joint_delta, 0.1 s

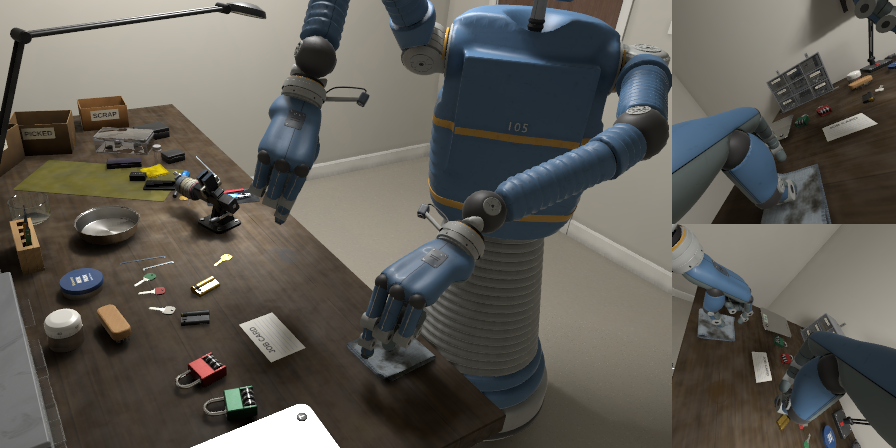R joints 148 21 -3 99 -56 -13 21, 757 -482 194, 2 -23 -97, 99 12 -1, 0, tips 27 59 196, 30 92 198, 11 70 118, -18 65 105. L joints 88 -5 72 48 55 26 -120, 924 -235 46, 28 -23 -93, -83 42 -35, 25, tips 27 -39 198, 28 -111 200, 11 -70 120, -18 -65 107. Torso joints 254. Camera 1769 -156 763, -85 -18 -49, -23 97 6

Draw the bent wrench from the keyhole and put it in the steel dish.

R519516501489508404462505t499494502i499505502m500500502r500499502 L491496507488454483533501t500500500i500500500m500500500r500500500
